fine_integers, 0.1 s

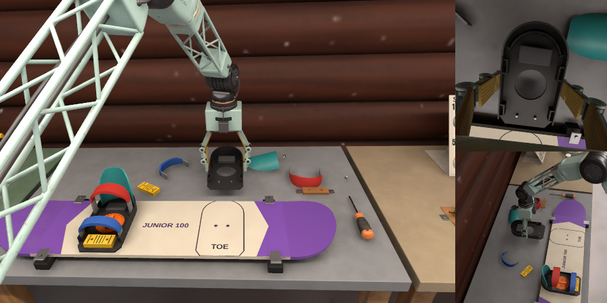R 892 -304 72, 0 0 -100, 0 -100 0, 124. Camera -92 -367 717, 86 5 -51, 4 -100 -3
89163,-30365,7152,-31394,-41,-63,12389

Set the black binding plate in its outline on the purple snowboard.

85418,-30315,8553,-31393,-37,-156,11290
